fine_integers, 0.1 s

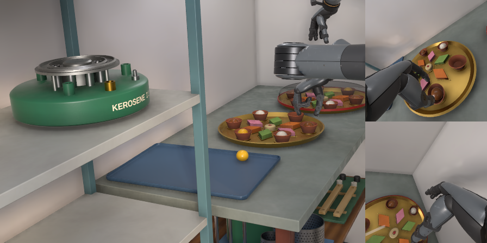R 657 -489 248, -1 1 -100, 77 -64 -2, 96, tips 17 -13 122, 29 106 123, 6 107 125, -18 107 121. L 501 -74 77, 1 0 -100, -91 -42 0, 23, tips 17 -19 123, 26 -74 125, 6 -44 75, -13 -40 66. Base. Camera -270 1459 568, 62 -73 -29, -77 -63 -7
65697,-48895,24844,-28340,-13227,116,9600,1685,-1270,12194,2906,10597,12349,560,10700,12461,-1797,10680,12108,50087,-7414,7652,26444,-16947,113,2335,1681,-1885,12346,2595,-7367,12530,560,-4373,7476,-1312,-4034,6640,0,0,0

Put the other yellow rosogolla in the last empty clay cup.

65699,-48889,24847,-28342,-13227,117,9600,1682,-1267,12195,2905,10593,12351,560,10697,12462,-1797,10676,12109,50189,-6768,7834,26445,-16946,115,2574,1681,-1585,12346,2595,-7667,12530,560,-4374,7457,-1318,-4046,6609,1,1,2
